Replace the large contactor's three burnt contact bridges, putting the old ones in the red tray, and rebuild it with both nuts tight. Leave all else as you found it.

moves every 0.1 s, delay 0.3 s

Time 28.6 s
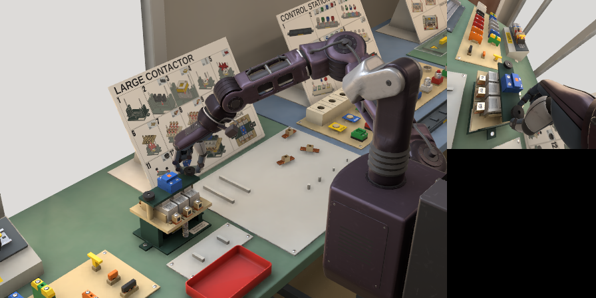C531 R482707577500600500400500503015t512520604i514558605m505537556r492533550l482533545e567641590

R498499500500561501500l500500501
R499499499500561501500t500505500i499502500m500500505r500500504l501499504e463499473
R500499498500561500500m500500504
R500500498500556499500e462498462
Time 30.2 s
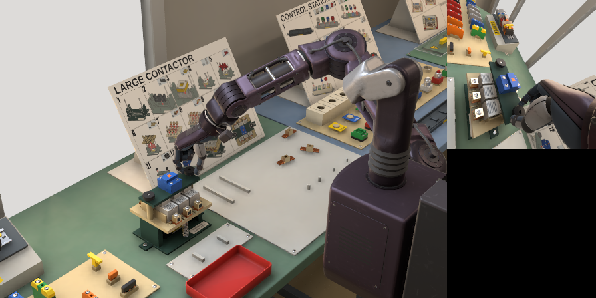C531 R482707577500600501400500502009t514525604i513556605m505536556r492533551l483533546e567643592

R498499500500444500500
R498499499499465501500t499508498i501494498
R498499499498508501500t499500500i499500500m500499501r500500501l500499501e506494501
R499499500499542501500t499499500i499503500
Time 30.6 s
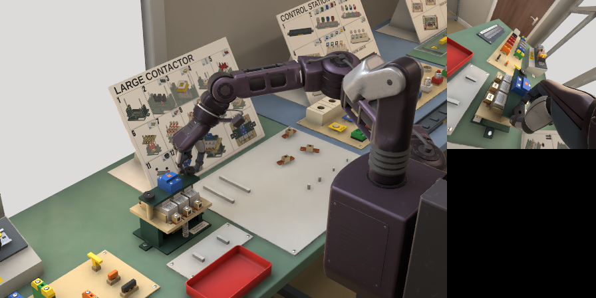C531 R482707577501600501419501441010t515524604i514555605m505537553r492533549l483533544e566658597

R499498499500551501500t499497500i499505501e521457497
R499499499499548501500t500501500i500500499
R499499498499545500500t500499500i501500500e499447478
R500499498499545500500t500499500i500499500e492455475
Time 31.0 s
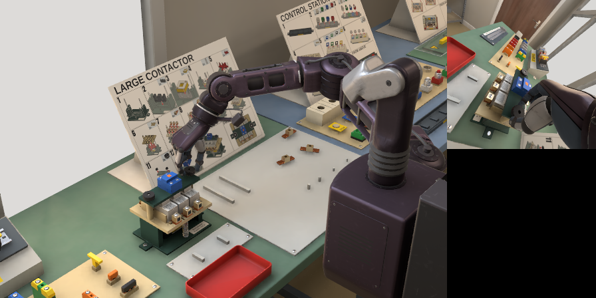C531 R482707577500600501408500461014t514521604i513558605m505536554r492533549l482533545e568654596

R501499498500545500500e489474481
R500500499500551500500e484496490
R499499500500558500500m500500502r500500501l500500501
R499499500500561501500i500499500
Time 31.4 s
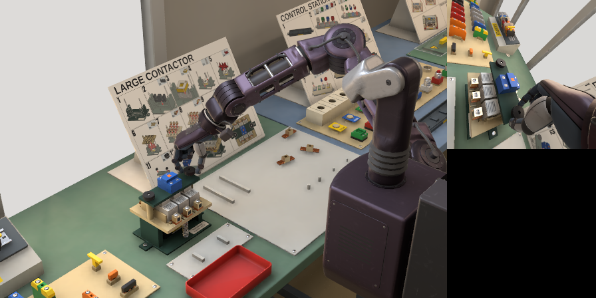C531 R482707577500600500402500521015t514520604i513558605m505536554r492533549l482533545e565638588

R499499498500561501500t499505500i500496500m500500508r499501506l500500505
R499499498500560500500i500496500e459495462
R500500498500556499500i500501500e461492456
R500499498501536500500t500503499i500497499
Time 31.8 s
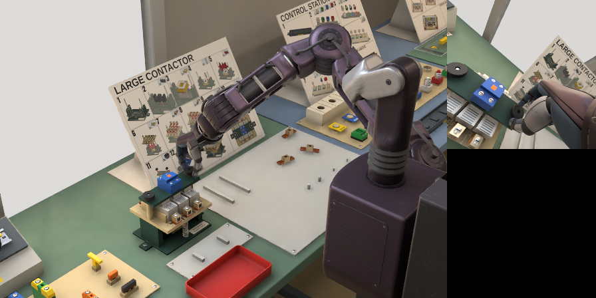C531 R482707577500600500440500580015t514520604i513558605m505536556r492533550l482533546e557637583

R500499498500514500500t502509498i501491498m500500499r500500499l500501499
Rt501514496i502484496m500500497r500500497l501500498
Rt501515496i502483495
Rt501516495i502484495m500500497r500500498l501500498
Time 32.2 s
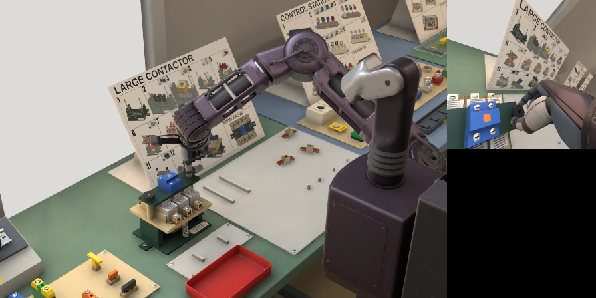C531 R482707577500600500498500600011t512524604i513557605m505536562r491534555l482533550e543635569

R500499498501486500500t502517495m500500497r500500498l501500498e508495504
R501500498500463500500r500500498
R501499498500446500500m500500497r500500498l500500498e537509543
R501499499500440500500
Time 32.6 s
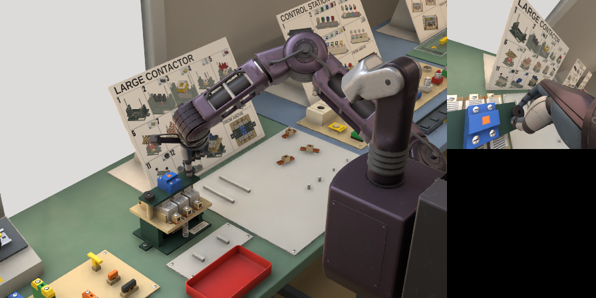C531 R482707577500600500492500600010t512524604i513555605m505536558r491534552l483533547e544634569

R500499500500440501500t500514495m500500497r500500498l500500498
R500499499500440500500
R500499499500444500500
R500499499500450501500t499515495i503483494m500501499r500501498l500501499
